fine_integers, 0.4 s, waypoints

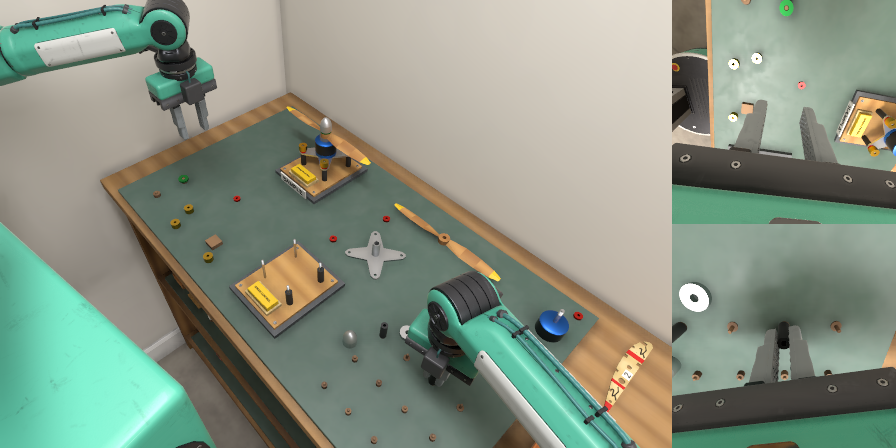R 472 -243 45, -1 0 -100, -1 -100 0, 11. L 540 366 217, 0 0 -100, 99 -17 0, 35. Base. Camera 109 -305 769, 54 40 -74, 61 -79 1
47211,-24348,4518,31403,-133,-84,1144,53954,36588,21697,-24005,-20250,9,3487,0,0,0

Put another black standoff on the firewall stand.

47283,-24227,7431,31402,-133,-56,14,53949,36588,21698,-24004,-20249,7,3487,1,-12,0
